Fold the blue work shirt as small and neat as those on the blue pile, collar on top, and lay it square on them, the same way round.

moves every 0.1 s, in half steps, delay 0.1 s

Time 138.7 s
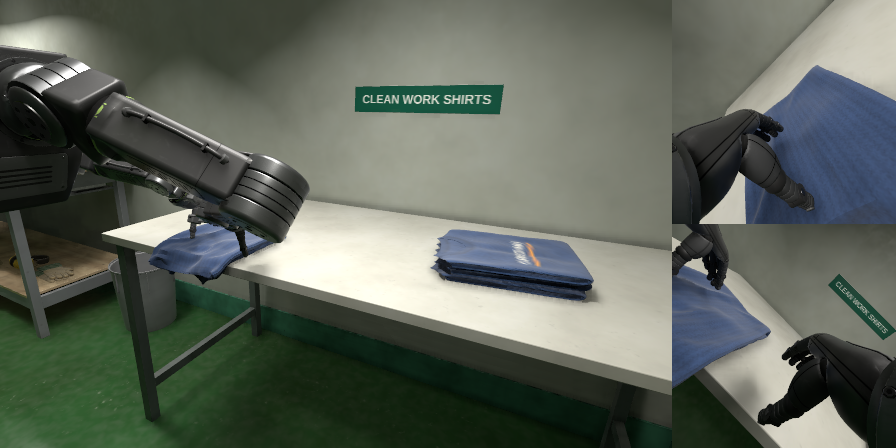C517 R444582461510593536525463589070t512497604i518580606m503581605r489581602l476582589e471531359 L400587501504600508461509408081t513511603i517411604m504410605r489410602l476412586e314533490

B469500500
B486500500
hold
hold
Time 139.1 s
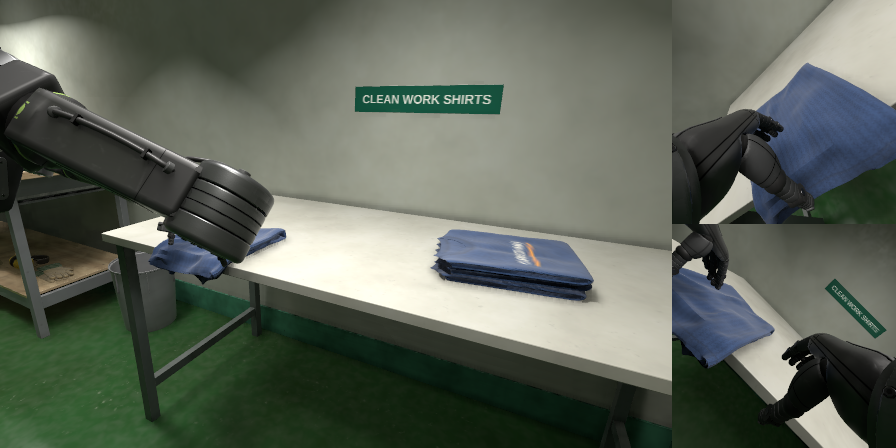C517 R439582451510593536525463589070t512497604i518580606m503581605r489581602l476582589e467531352 L395587490504600509461509408081t513511603i517411604m504410605r489410602l476412586e310534482

hold
hold
hold
hold
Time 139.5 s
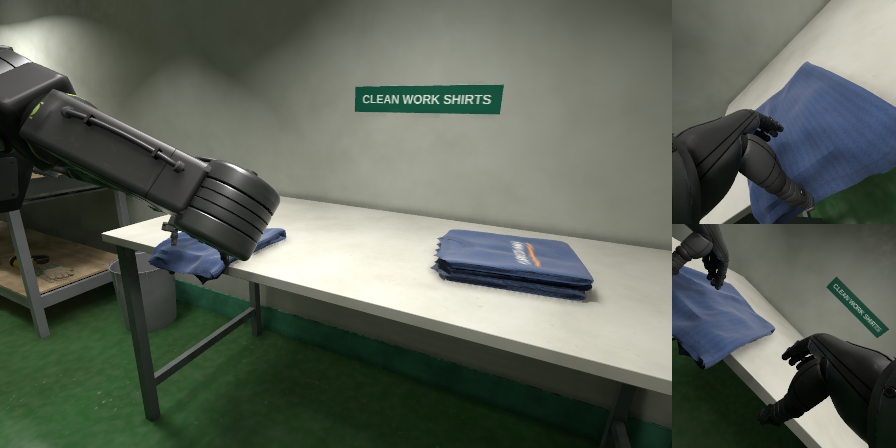C517 R439582452510593536525463589070t512497604i518580606m503581605r489581602l476582589e467531352 L395587492503600508461509408081t513511603i517411604m504410605r489410602l476412586e310534482

hold
hold
hold
hold
